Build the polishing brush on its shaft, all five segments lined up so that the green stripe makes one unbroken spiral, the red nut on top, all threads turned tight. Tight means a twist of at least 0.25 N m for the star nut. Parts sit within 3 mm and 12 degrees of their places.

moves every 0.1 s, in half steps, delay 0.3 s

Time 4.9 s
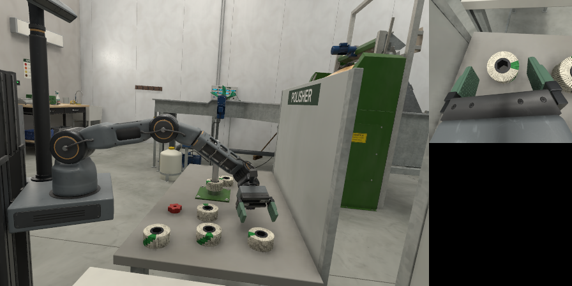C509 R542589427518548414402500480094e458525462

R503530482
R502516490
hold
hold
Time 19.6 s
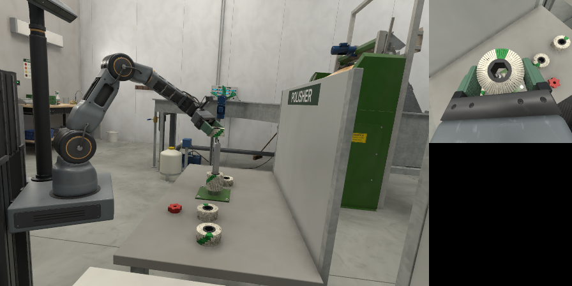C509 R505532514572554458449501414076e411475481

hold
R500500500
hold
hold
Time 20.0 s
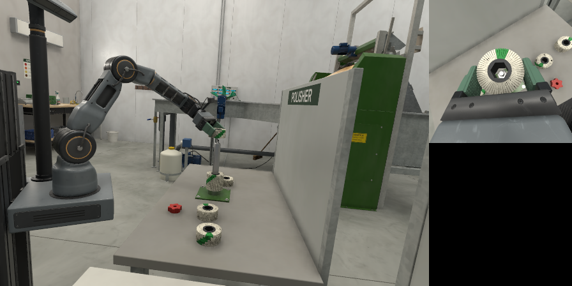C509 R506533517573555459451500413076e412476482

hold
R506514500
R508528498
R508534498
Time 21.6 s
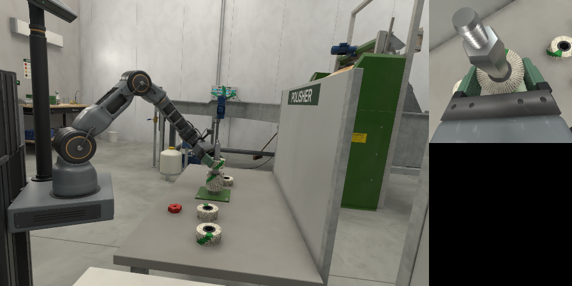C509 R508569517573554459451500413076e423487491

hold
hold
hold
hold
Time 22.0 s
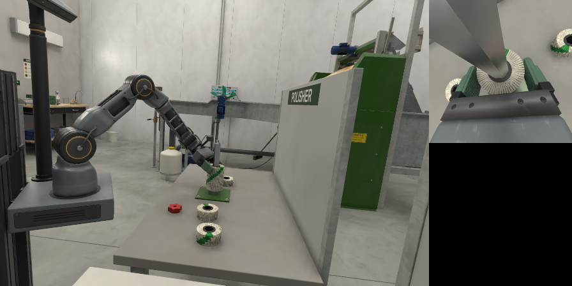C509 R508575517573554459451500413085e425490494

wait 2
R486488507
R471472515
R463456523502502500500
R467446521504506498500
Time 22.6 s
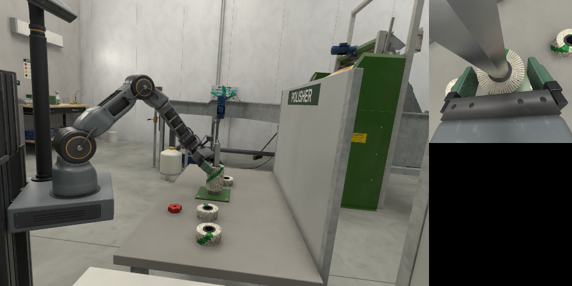C509 R507575517573555459451500413094e425490494

R496432506508516496500
R528420489514526495500
R543416472518528497500
R541416460518528497500
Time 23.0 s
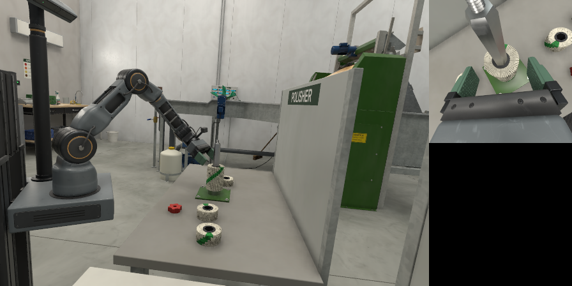C509 R500564521572555458448502414094e419485493

R532422447518526497500
R525434433516526499500
R515460415512526504500
R506488404510526508500
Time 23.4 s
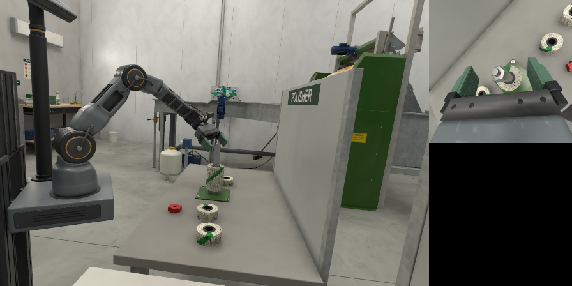C509 R509546514564559451432514428094e419482488

R500516400508528508500
R494538404506528508500
R493552410504528510500
R491558414504530510500
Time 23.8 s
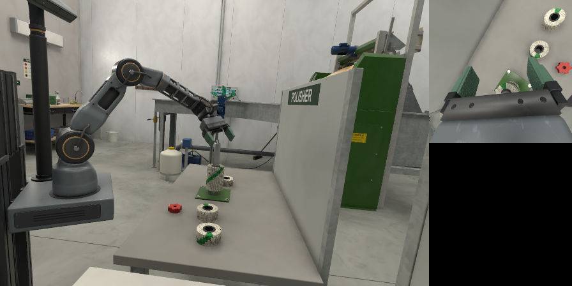C509 R512540495551566445419517444094e419479479

R491562416502532508500
R489564418502532508500
R487566420502532508500
R487566420502532508500
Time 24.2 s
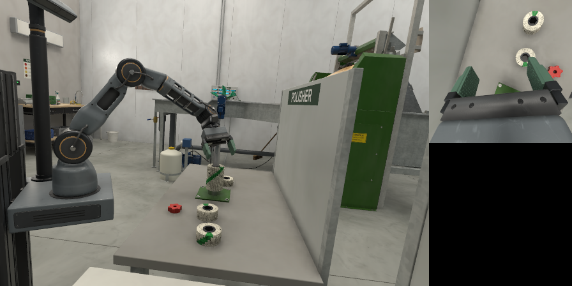C509 R511551476534571438407513465094e423479474

R489566422500532508500
R489566422500532508500
R487568424500532506500
R487568424500530506500
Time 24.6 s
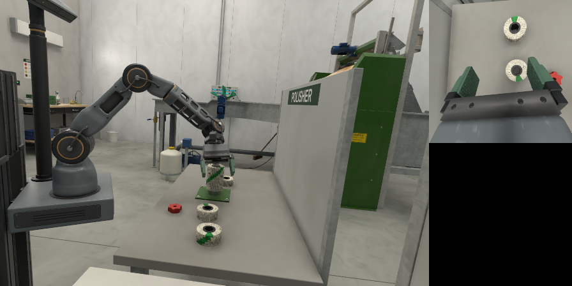C509 R508566458514574434401508488094e431484470

R489566428500528506500
R491560434498526506500
R494546450498520504500
R497530466498512502500
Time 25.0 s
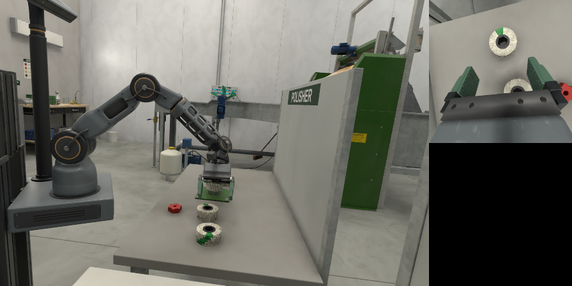C509 R506580441494574433401502512094e441492465

R497514484
R500504494500502500500
R500500500
hold
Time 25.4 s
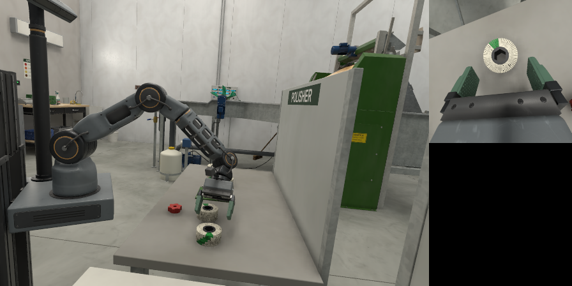C509 R505590431483573434403500525094e447500459

hold
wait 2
R498516490
R493532480
R491542474
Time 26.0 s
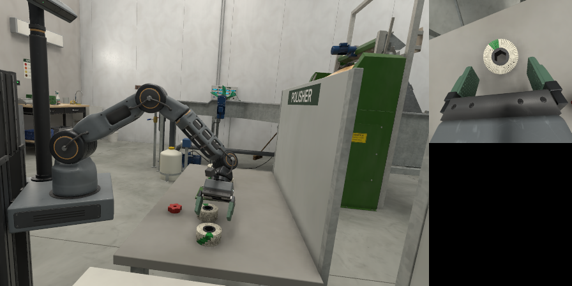C509 R505590431483573434403500525094e448500459

R493540474
R493534478
R495524484
R498512492
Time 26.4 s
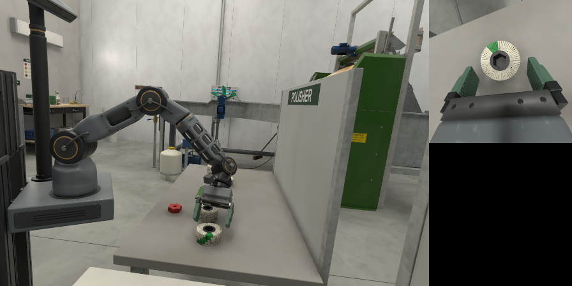C509 R504595428483573434403500525094e449502457

hold
R500500500
R500500500500498500473
hold
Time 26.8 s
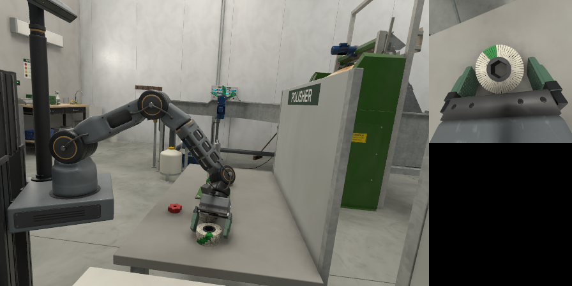C509 R503601424482573434403500525094e451505456

hold
hold
hold
hold
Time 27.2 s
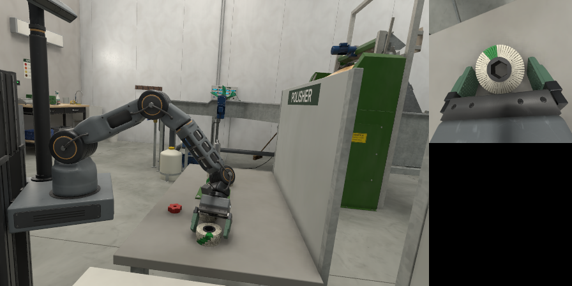C509 R503601424483573434403500524094e451505456

hold
hold
hold
hold
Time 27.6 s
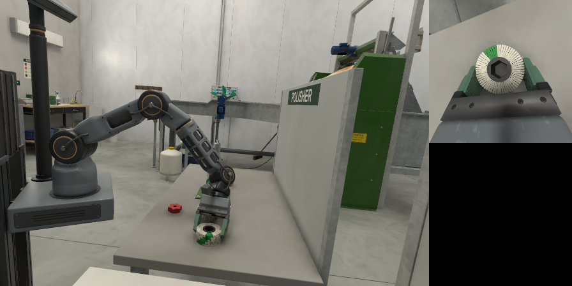C509 R503601424483573434403500524076e451505456

R500476500
R500452504500498500500
R501436520500484500500
R503432536500472500500
R506432546500466500500
R508438548500464502500
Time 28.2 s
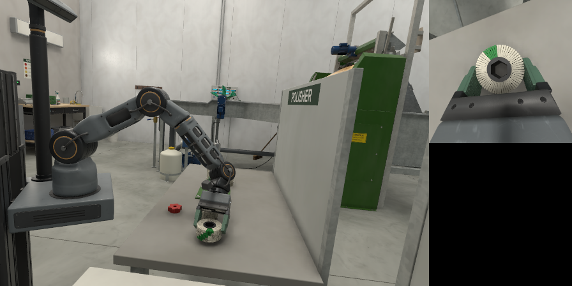C509 R503596424484573434403500524076e449502456

R508442550500464502500
R506442552502464500500
R506440552502464500500
R508442552502464500500
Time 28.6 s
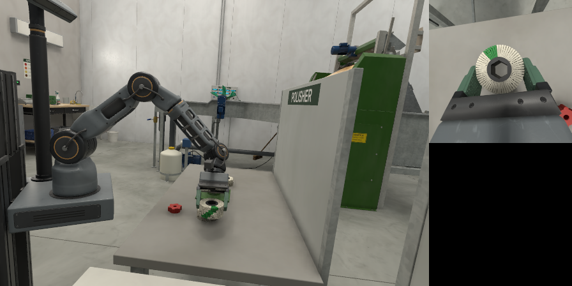C509 R504582433500573432400499500076e440490460

R508444556502464500500
R506442556500464500500
R504440558500464500500
R504442558502464498500
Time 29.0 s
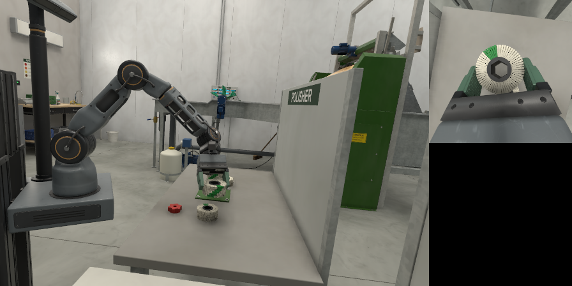C509 R506569445518574435404500472076e429481464

R506444560502464498500
R504444562500464498500
R504444564500464498500
R502446564502464498500
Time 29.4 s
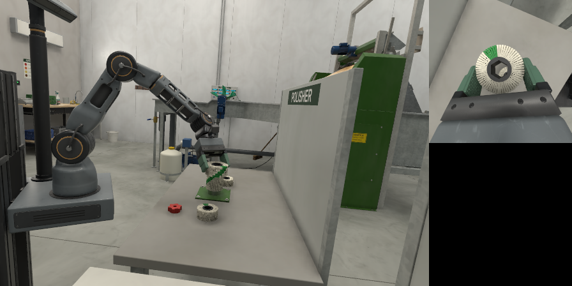C509 R506556458536574443415500447076e419475465

R503448566502464498500
R503452568502464498500
R503456570502462498500
R503462572500464498500
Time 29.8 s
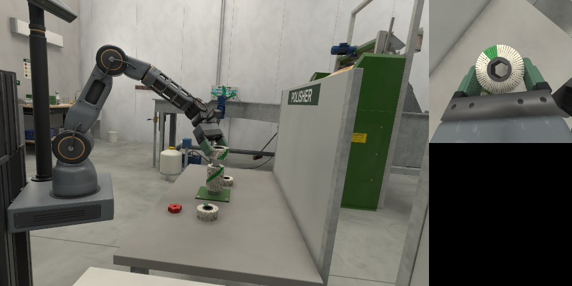C509 R507544472551574455433501426076e410471466

R503470574500464498500
R501478576500464498500
R501484576500464498500
R501492576500464498500
